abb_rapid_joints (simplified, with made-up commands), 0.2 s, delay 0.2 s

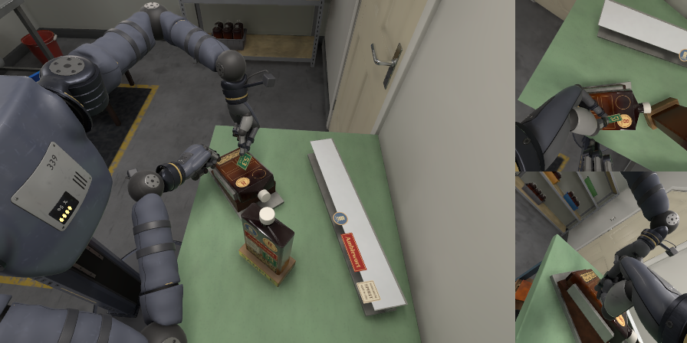R joints 49 3 -89 120 0 -67 35, 327 222 115, 45 31 -84, 22 87 44, 0, tips 21 44 81, 18 48 125, 6 44 75, -10 40 66, -22 39 60. L joints 79 81 -83 123 -85 70 -73, 416 252 153, -13 -78 -61, -41 -52 75, 0, tips 16 -39 124, 17 -49 125, 6 -45 62, -10 -43 56, -22 -41 51. Torso joints 690. Camera 508 -240 726, -7 59 -80, 100 8 -3
T_ROB_R: MoveAbsJ [48.6,2.6,-88.8,119.6,-0.1,-66.6,34.9], v10, fine, tool0;
T_ROB_R: g_MoveTo 0.0;
T_ROB_R: Set_thumb [21.2,43.9,80.7];
T_ROB_R: Set_index [17.7,47.6,124.5];
T_ROB_R: Set_middle [5.9,43.6,74.6];
T_ROB_R: Set_ring [-10.3,40.4,66.5];
T_ROB_R: Set_little [-22.3,39.2,59.9];
T_ROB_L: MoveAbsJ [78.9,80.7,-82.6,122.7,-84.7,69.8,-72.6], v10, fine, tool0;
T_ROB_L: g_MoveTo 0.0;
T_ROB_L: Set_thumb [15.7,-39.2,124.1];
T_ROB_L: Set_index [17.4,-49.2,125.0];
T_ROB_L: Set_middle [6.5,-45.3,62.4];
T_ROB_L: Set_ring [-9.9,-43.3,55.8];
T_ROB_L: Set_little [-21.9,-41.5,50.7];
Set_torso [689.6];

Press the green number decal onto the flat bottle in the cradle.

T_ROB_R: Set_thumb [20.9,43.9,80.7];
T_ROB_R: Set_index [17.3,48.1,124.3];
T_ROB_R: Set_middle [6.2,43.5,74.8];
T_ROB_R: Set_ring [-10.2,39.7,66.8];
T_ROB_R: Set_little [-22.2,38.5,60.6];
T_ROB_L: MoveAbsJ [72.6,87.6,-85.6,125.1,-83.6,62.7,-91.7], v200, fine, tool0;
T_ROB_L: g_MoveTo 0.2;
T_ROB_L: Set_thumb [19.6,-53.5,118.6];
T_ROB_L: Set_index [19.2,-39.8,121.4];
T_ROB_L: Set_middle [6.5,-44.5,62.9];
T_ROB_L: Set_ring [-10.0,-43.6,55.6];
T_ROB_L: Set_little [-21.5,-41.5,50.7];
